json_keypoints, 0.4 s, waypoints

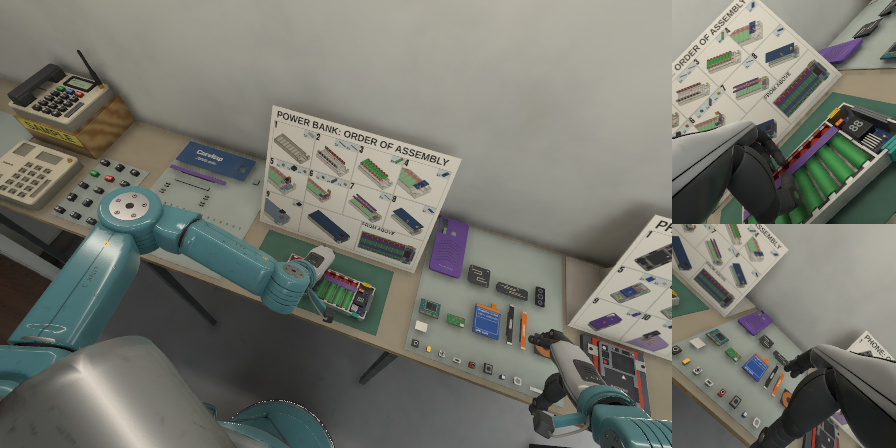R 400 -430 1007, 0 0 -100, 100 0 0, 96, tips 15 -12 123, 21 106 124, 4 106 125. L 487 3 886, 7 0 -100, -99 10 -7, 6, tips 18 -32 106, 18 -62 108, 6 -44 74. Base. Camera 202 -95 1620, 50 13 -86, 33 -94 5
{"right": {"points": [399.3, -429.6, 1126.7, 341.5, -429.7, 1006.6, 457.5, -429.8, 1006.8], "thumb": [15.0, -12.0, 123.1], "index": [21.2, 105.6, 124.2], "middle": [4.1, 106.3, 125.3]}, "left": {"points": [478.4, 3.3, 1005.4, 473.9, 4.2, 884.8, 499.8, 1.6, 886.7], "thumb": [17.8, -32.0, 106.1], "index": [17.9, -62.4, 108.2], "middle": [6.4, -43.7, 74.0]}, "base": [0.0, 0.0, 0.000]}

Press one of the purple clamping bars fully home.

{"right": {"points": [399.3, -429.7, 1126.6, 341.6, -429.8, 1006.5, 457.6, -429.8, 1006.7]}, "left": {"points": [478.4, 3.2, 1005.5, 476.9, 3.6, 885.1, 496.8, 1.7, 886.5], "thumb": [17.8, -36.9, 106.1], "index": [18.6, -53.4, 107.6], "middle": [6.4, -43.8, 74.2]}, "base": [0.1, -0.1, 0.000]}
